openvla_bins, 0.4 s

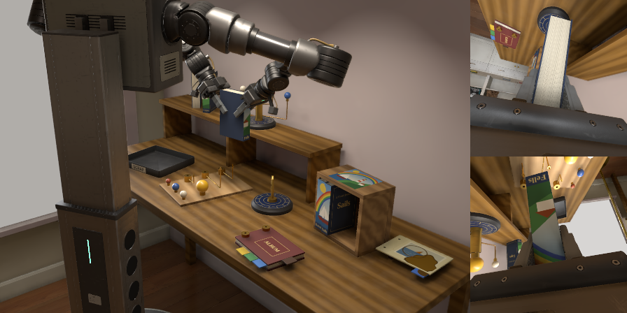R 23 -156 1746, -54 50 68, -65 26 -71, 37. L -25 -172 1784, 54 82 -18, 65 -26 71, 37. Base. Camera 788, 0 -94 -35

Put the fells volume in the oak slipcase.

128 128 128 128 128 128 63 128 130 128 129 128 130 137 128 128 128
